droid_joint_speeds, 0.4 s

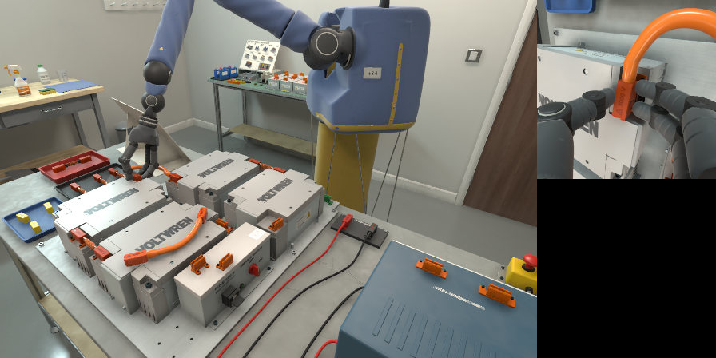R joints 26 124 -75 111 -18 -5 -50, 345 -956 8, 35 -31 -88, -68 56 -47, 21, tips 0 -24 177, 15 20 176, -15 19 176. Torso joints 759. Base. Camera 1341 -595 538, -86 10 -50, 11 99 0

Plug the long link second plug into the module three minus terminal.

[0.00, 0.00, 0.01, 0.00, -0.01, 0.02, 0.01, 0.78, 0.000, -0.007, 0.000, 0.000, 0.021, 0.005, 0.000, 0.008, 0.004, 0.000, 0.000, 0.000, 0.000]
